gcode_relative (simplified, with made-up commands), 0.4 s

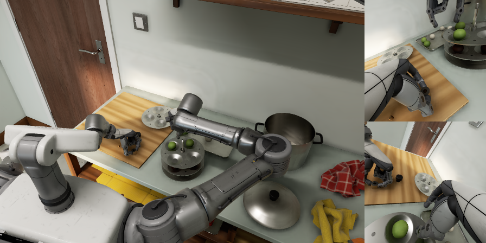R 629 -107 951, -3 2 -100, 79 61 -1, 30, tips 13 19 134, 17 83 136, 6 47 80, -11 44 71. L 563 72 841, -14 -30 -94, -91 42 0, 6, tips 17 -35 122, 19 -66 123, 7 -48 69, -11 -46 61. Base. Camera -237 -385 1768, 74 21 -64, 27 -96 -1

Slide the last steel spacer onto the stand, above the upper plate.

T1 G91 G1 X60.7 Y-5.0 Z-17.3 A2.0 B1.6 C15.2 S30.0
T2 G91 G1 X0.2 Y-0.8 Z10.5 A0.0 B0.0 C0.0 S0.0
